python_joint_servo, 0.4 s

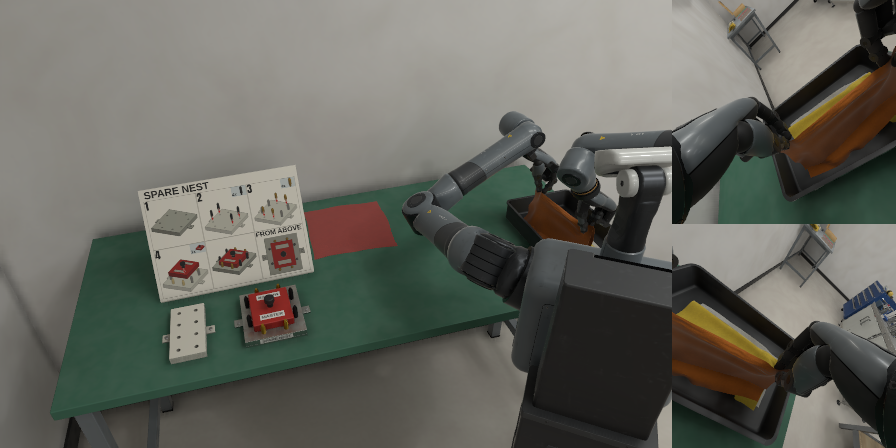R joints 128 34 -106 93 -76 88 -53, 472 29 943, -4 6 -100, 60 -79 -7, 0, tips 15 37 122, 24 50 123, 6 45 64, -14 43 56. L joints 55 57 -30 102 84 -82 -5, 612 171 953, -5 5 -100, -61 79 7, 0, tips 16 -53 121, 25 -64 124, 6 -46 64, -14 -43 56. Torso joints 519. Base. Camera -801 132 1778, 73 36 -58, 41 -91 -6
right.servo_j([2.227, 0.589, -1.844, 1.619, -1.324, 1.540, -0.931])
right.gripper.move(0.000)
right.move_thumb(0.015, 0.037, 0.122)
right.move_index(0.024, 0.050, 0.123)
right.move_middle(0.006, 0.045, 0.064)
right.move_ring(-0.014, 0.043, 0.056)
left.servo_j([0.959, 0.994, -0.523, 1.775, 1.458, -1.439, -0.081])
left.gripper.move(0.000)
left.move_thumb(0.016, -0.053, 0.121)
left.move_index(0.025, -0.064, 0.124)
left.move_middle(0.006, -0.046, 0.064)
left.move_ring(-0.014, -0.043, 0.056)
torso.move(0.519)
base.move(0.000, 0.000, 0.000)

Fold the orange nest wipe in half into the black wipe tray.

right.servo_j([2.225, 0.594, -1.847, 1.621, -1.328, 1.538, -0.934])
right.move_thumb(0.018, 0.046, 0.119)
right.move_index(0.023, 0.042, 0.120)
right.move_ring(-0.013, 0.043, 0.057)
left.servo_j([0.962, 0.990, -0.527, 1.771, 1.454, -1.438, -0.082])
left.move_thumb(0.019, -0.060, 0.118)
left.move_index(0.024, -0.057, 0.121)
left.move_middle(0.006, -0.045, 0.063)
left.move_ring(-0.013, -0.043, 0.056)
